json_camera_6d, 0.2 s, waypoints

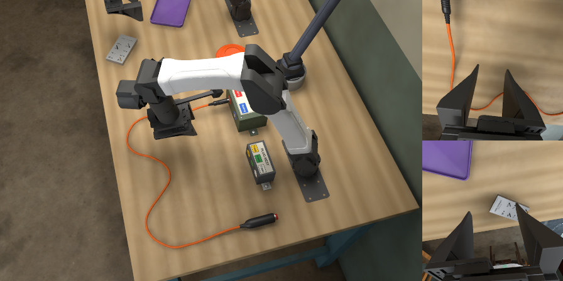R -224 -404 1285, -1 52 86, 27 83 -50, 75. L -48 -40 1116, 17 39 90, 15 90 -42, 45. Camera 1051, -1 -48 -88
{"right": {"position": [-0.224, -0.404, 1.285], "rotation": [0.963, -0.224, 0.152, 0.270, 0.826, -0.495], "gripper": 0.075}, "left": {"position": [-0.048, -0.040, 1.116], "rotation": [0.974, -0.206, -0.092, 0.150, 0.896, -0.419], "gripper": 0.045}}

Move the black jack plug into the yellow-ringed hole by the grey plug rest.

{"right": {"position": [-0.224, -0.404, 1.285], "rotation": [0.963, -0.224, 0.152, 0.270, 0.826, -0.495], "gripper": 0.075}, "left": {"position": [-0.029, -0.074, 1.138], "rotation": [0.962, -0.232, -0.143, 0.151, 0.893, -0.425], "gripper": 0.045}}
